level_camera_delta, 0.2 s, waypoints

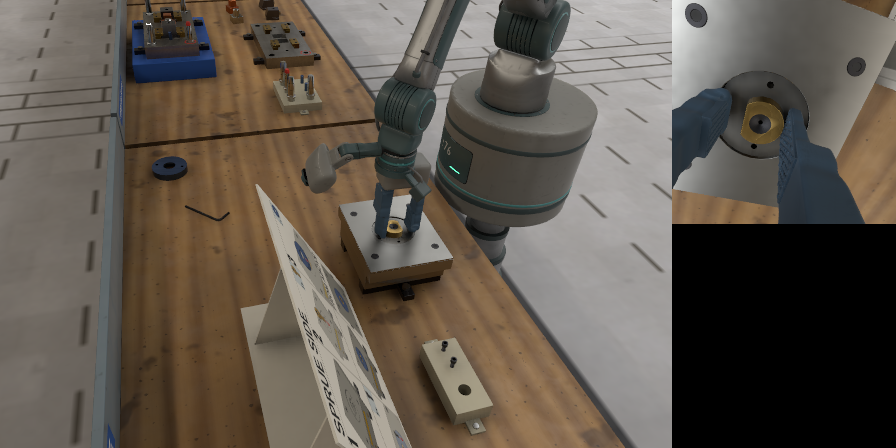R 116 643 776, -4 100 0, -96 -4 -27, 45. Base. Camera 1584, 3 63 77, 100 -4 0

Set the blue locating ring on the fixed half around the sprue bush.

R500476500500500500500 B500500500
